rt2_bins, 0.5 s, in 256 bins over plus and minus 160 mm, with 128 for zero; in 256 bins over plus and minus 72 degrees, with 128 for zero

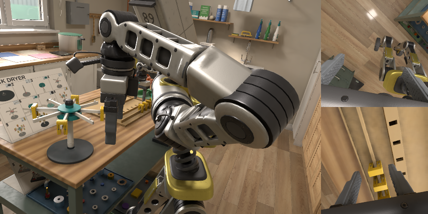R 165 -661 113, 0 0 -100, 84 -54 0, 52. L 199 276 388, 0 0 -100, 0 -100 0, 110. Base. Camera 141 748 631, -8 -93 -37, -99 4 11

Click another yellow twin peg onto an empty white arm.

0 119 117 115 128 128 131 134 128 128 128 128 128 128 0 128 128 128
